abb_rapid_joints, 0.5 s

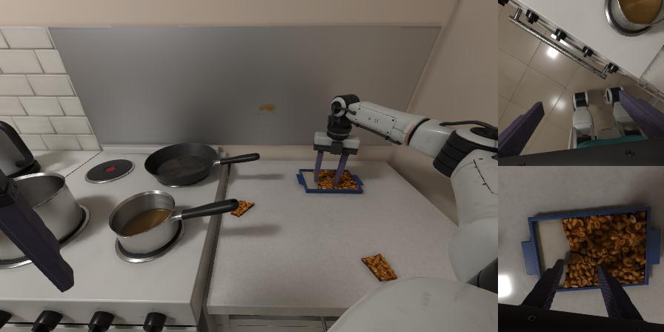R joints 92 79 -90 65 -91 92 40, 413 -635 32, 0 0 -100, -81 -59 0, 58. L joints 129 30 -95 105 -54 95 -105, 361 95 228, 0 0 -100, 0 -100 0, 128. Torso joints 321. Base. Head -39 32. Camera 140 -57 443, 66 -54 -53, -63 -78 0
T_ROB_R: MoveAbsJ [92.4,79.4,-90.1,65.3,-90.6,92.1,39.9], vmax, fine, tool0;
T_ROB_R: g_MoveTo 57.8;
T_ROB_L: MoveAbsJ [128.8,29.9,-95.5,105.0,-54.0,95.0,-104.8], vmax, fine, tool0;
T_ROB_L: g_MoveTo 128.0;
Set_torso [321.4];
Set_base [0.0,0.0,0.0];
Set_head [-39.1,31.7];

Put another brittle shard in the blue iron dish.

T_ROB_R: MoveAbsJ [94.4,81.2,-88.6,68.8,-91.5,95.5,44.0], vmax, fine, tool0;
T_ROB_R: g_MoveTo 57.7;
T_ROB_L: MoveAbsJ [128.9,29.9,-95.4,105.1,-54.0,95.0,-104.8], vmax, fine, tool0;
Set_base [-0.2,0.0,0.0];
